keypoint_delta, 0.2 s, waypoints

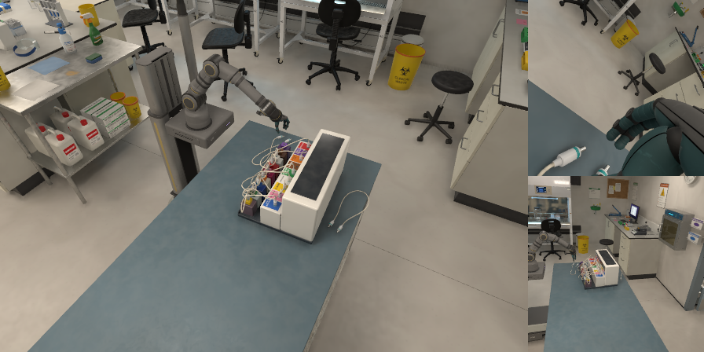R 86 1056 1350, 5 100 -5, 70 0 71, 37, tips 13 14 104, 20 64 105, 5 64 105. Base. Camera 1977, -1 72 69, 100 1 0

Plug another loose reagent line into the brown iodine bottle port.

R494513502531500504477500510t500505500i500494500m500493500
